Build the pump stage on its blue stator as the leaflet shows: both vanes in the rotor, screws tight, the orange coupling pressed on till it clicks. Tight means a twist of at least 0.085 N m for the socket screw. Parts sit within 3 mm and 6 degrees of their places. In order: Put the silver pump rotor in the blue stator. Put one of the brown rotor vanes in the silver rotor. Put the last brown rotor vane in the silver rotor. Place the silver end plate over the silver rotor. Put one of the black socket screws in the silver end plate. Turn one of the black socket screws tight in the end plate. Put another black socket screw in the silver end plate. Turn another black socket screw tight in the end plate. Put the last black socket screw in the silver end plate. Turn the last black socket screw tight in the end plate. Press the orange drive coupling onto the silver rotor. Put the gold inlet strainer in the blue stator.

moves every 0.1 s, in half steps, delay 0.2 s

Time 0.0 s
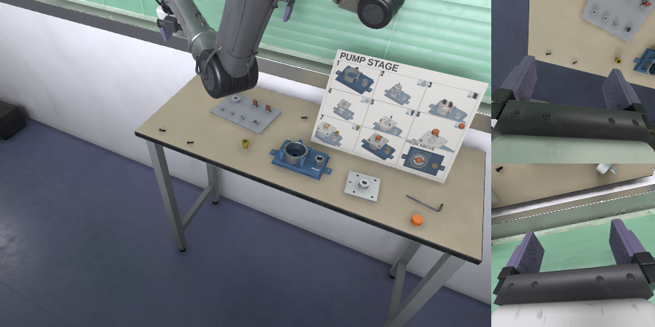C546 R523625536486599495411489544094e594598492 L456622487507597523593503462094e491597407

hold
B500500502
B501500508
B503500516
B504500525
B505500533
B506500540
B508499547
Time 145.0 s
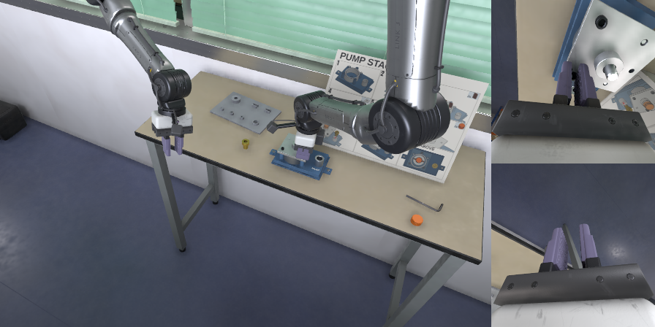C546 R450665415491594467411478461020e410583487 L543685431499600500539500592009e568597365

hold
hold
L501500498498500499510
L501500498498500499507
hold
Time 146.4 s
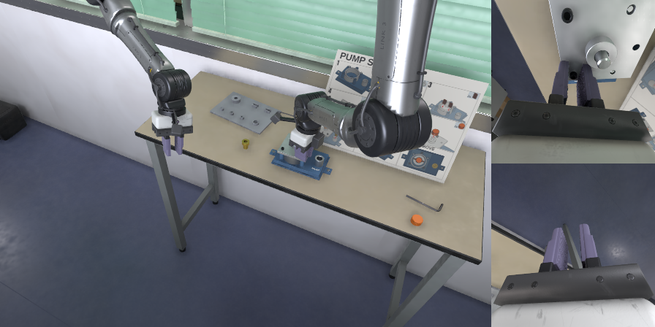C546 R450665415491594467411478461020e410583487 L543685431500600500567500574016e562597363

R519506516501512496500 L508486500502496499500
R541512532503524490500 L517472499503488497500
R572520555504540485500 L541458495506470493500
R586524565503552482500 L563450490509452490500
R597528577503560480500 L589448487513434485500
R597528577503560480500 L603450487514424481500
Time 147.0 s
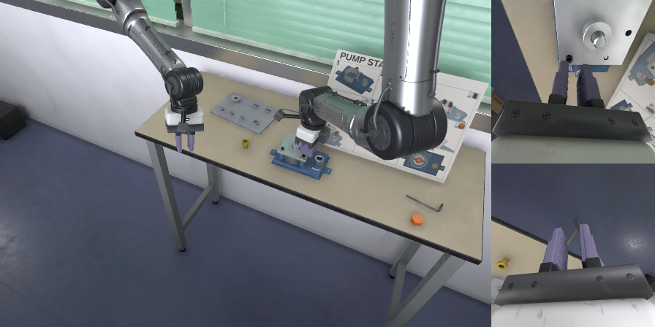C546 R460668423492595471403485479020e416586491 L548679430502600503556496583016e566596360

R595528576505560483500 L603454487512422478500
R595528576507560483500 L594458489508428477500
R597528577507560483500 L571468491505446481500
R595528578506560485500 L545480494504466487500
R595526578506562487500 L519492497502484494500
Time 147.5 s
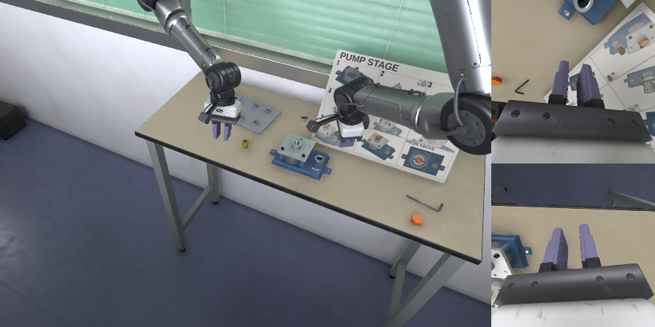C546 R485675442494598479405501532020e437592506 L573667427514597518494483598016e593584353

R597526577506562487500 L506498500501494498500
R597526577506562487500 L502500501
R595528576507562490500
R595526576509562490500
R597526577507562491500
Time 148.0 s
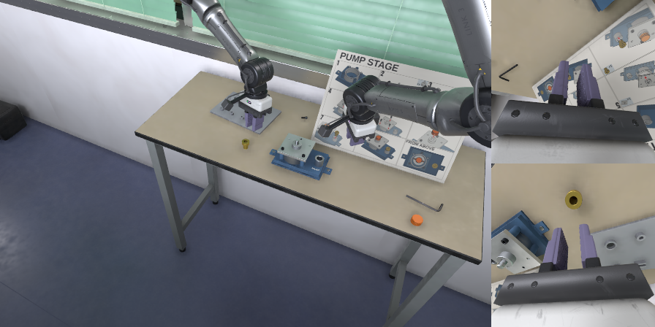C546 R509682462496599486436508577020e462592518 L577665426515597521482482597016e598580352

R595526576507562491500
R596526579508562492500
R597526577510562494500
R594524574509560496500
R578520561507550496500
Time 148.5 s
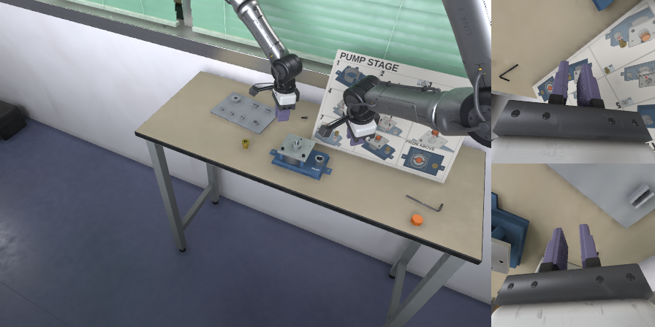C546 R534689482499600495487505599020e487587522 L577665426515597521482482597016e598580352

R554514544505536497500
R527508522502520499500
R510502507
hold
hold
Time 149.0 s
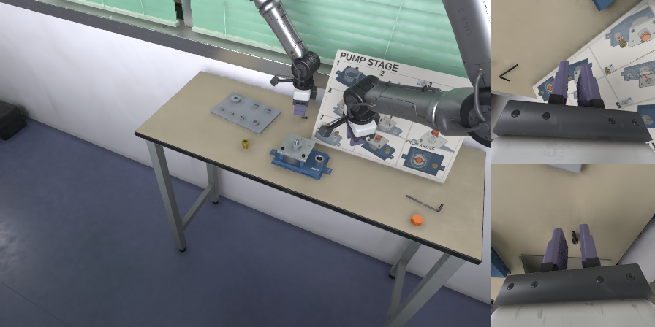C546 R549693494500600500520500598020e503583518 L577665426515597521482482597016e598580352

hold
hold
R498516499502502501500
R498530499
R499534496
R501526498
